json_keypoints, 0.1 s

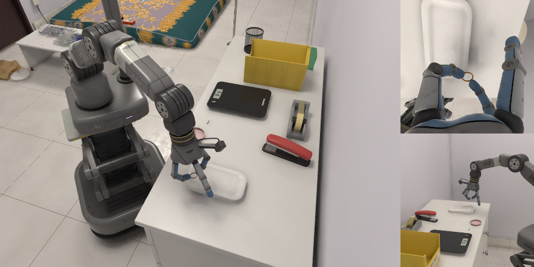R 538 166 73, 19 7 -98, 12 -99 -5, 16, tips 0 -16 111, 83 0 118, 0 14 111, -83 0 118. Camera 953 -4 683, -64 30 -71, 44 90 -2
{"arm": {"points": [515.6, 157.4, 190.4, 535.9, 183.4, 73.7, 540.1, 147.7, 72.0], "thumb": [0.0, -15.7, 111.1], "index": [83.3, 0.0, 118.3], "middle": [0.0, 13.7, 111.1], "ring": [-82.7, 0.0, 118.5]}}

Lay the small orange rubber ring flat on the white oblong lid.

{"arm": {"points": [518.8, 193.3, 191.3, 541.5, 211.9, 74.5, 537.7, 191.3, 72.4], "thumb": [0.0, -12.7, 109.1], "index": [84.6, 0.0, 117.1], "middle": [0.0, 8.7, 109.0], "ring": [-83.1, 0.0, 117.4]}}
